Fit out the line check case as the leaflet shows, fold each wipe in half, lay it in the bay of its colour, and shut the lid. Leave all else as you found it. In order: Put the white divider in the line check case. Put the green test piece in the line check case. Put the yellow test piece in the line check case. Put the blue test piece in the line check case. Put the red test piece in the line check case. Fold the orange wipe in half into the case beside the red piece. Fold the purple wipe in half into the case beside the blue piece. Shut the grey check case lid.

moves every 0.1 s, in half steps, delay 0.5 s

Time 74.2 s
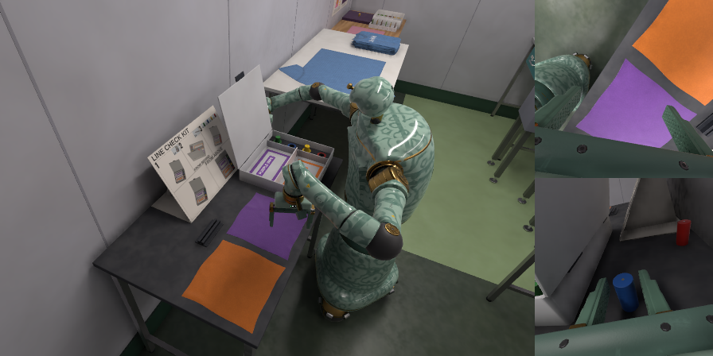C541 R500730599472524407404500529040e578685634 L531702425500600500400500504110e584657375

R500500500532486496500
R502502500532486496500
R502502501530486495500
R502502501530484497500e480468486
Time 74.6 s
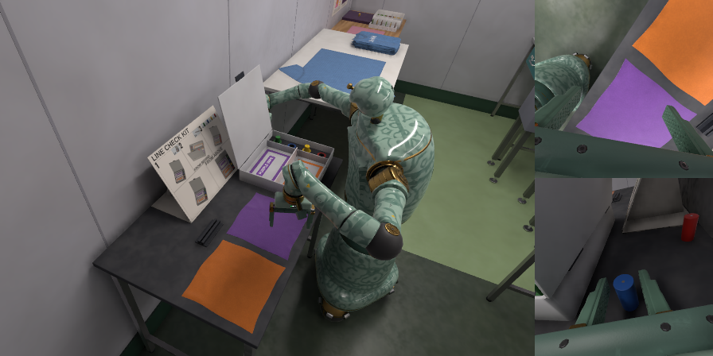C541 R500731599481539410402500521040e576681633 L531702425500600500400500504110e584657375

R500500502533484498500
R502500501533484498500
R502502501531486501500
R501502504531486501500
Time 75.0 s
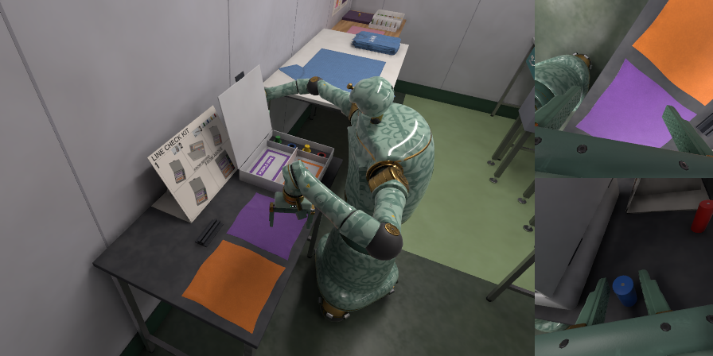C541 R500731599491559420401500511040e573675631 L532702425500600500400500504110e584657375

R501500504529486501500
R502500501523490501500
R500500500515492502500
R500500500508496500500
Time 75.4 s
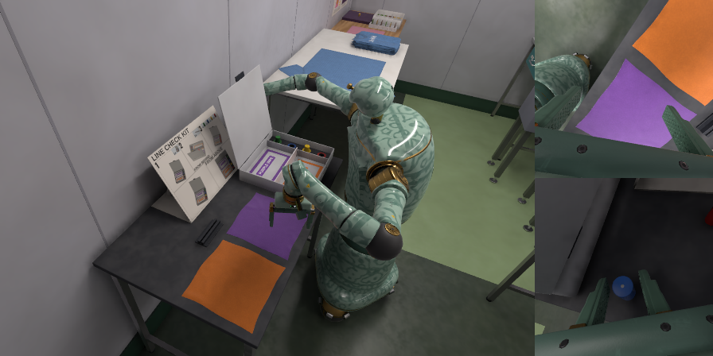C541 R501732599500576435400500499040e570669629 L531702425500600500400500504110e584657375

hold
hold
R502498500500500500460
hold
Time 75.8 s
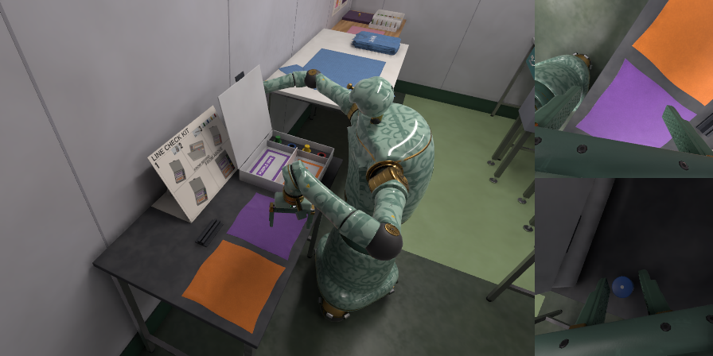C541 R501732600505586449400500490040e568665627 L532702425500600500400500504110e584657375

hold
hold
hold
hold
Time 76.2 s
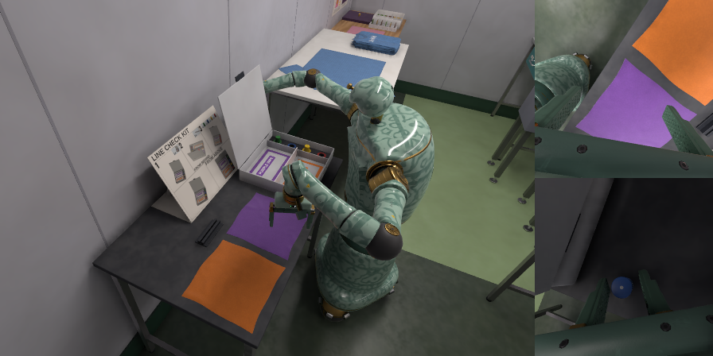C541 R501732600505587451401500490035e568664627 L531702425500600500400500504110e584657375

R499476515
R499448529
R498422540
R500410549e506478499
R514416558
R536430563
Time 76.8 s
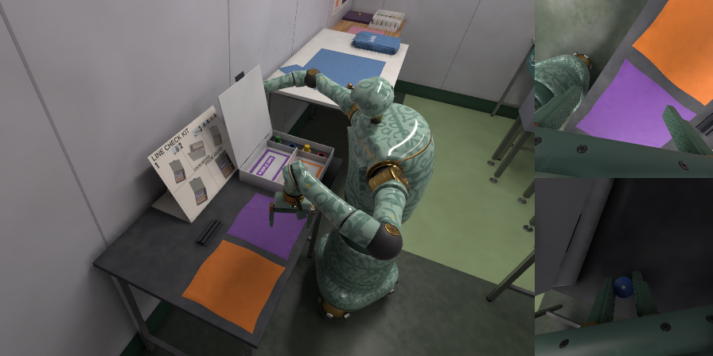C541 R500730601505587450400500490023e568664627 L531702425500600500400500504110e584657375

R564450550500504500500e566492543
R587466528500508500500
R597476490500514500500
R594482456500518498500
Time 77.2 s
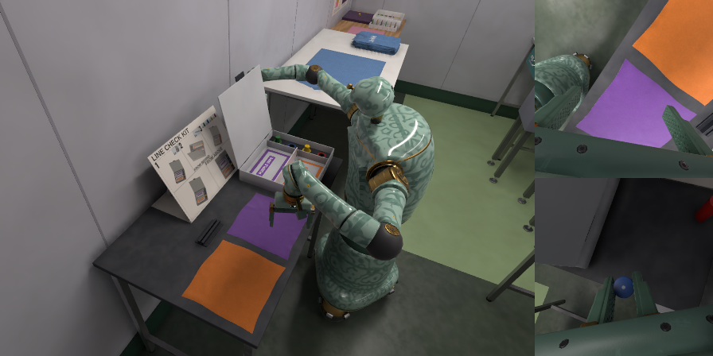C541 R501713611505587450400500490023e570659628 L531702425500600500400500504110e584657375

R586490431500518498500
R575498422498516499500
R565506412498512499500
R557514406498510500500
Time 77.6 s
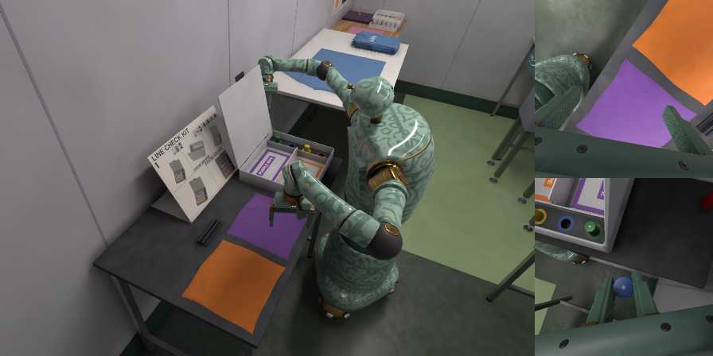C541 R517705617501587451400499497023e589659639 L532702425500600500400500504110e584657375

R552518403498508500500
R552522403498508499500
R545536415498506499500
R535550432498506500500
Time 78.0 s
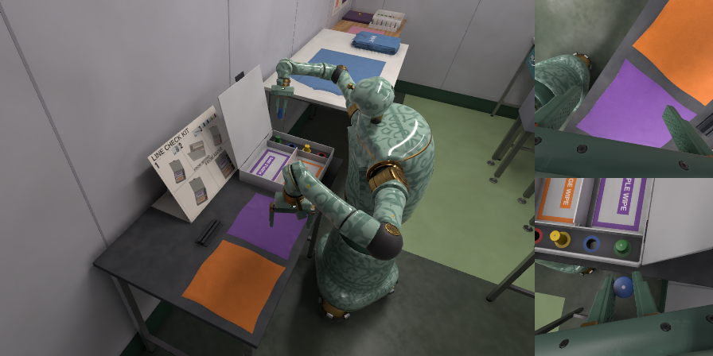C541 R534704601496587451400500509023e606667644 L532702425500600500400500504110e584657375

R520556458
R510552483
R505532497
R502510500
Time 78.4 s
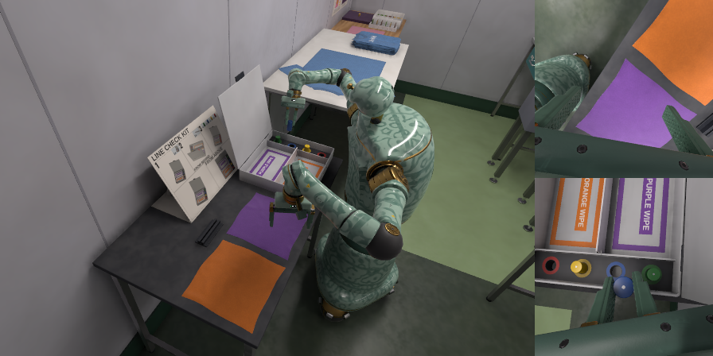C541 R544710581493587451401500514023e609670645 L532702425500600500400500504110e584657375

R502500500
hold
R502502500
R500514502
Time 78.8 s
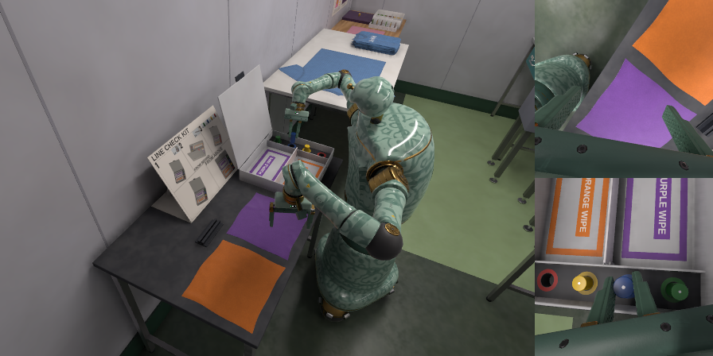C541 R546720576492587451401500516023e610672645 L531702425500600500400500504110e584657375

R500526502
R500528502
R502528501
R500530502
R500532500
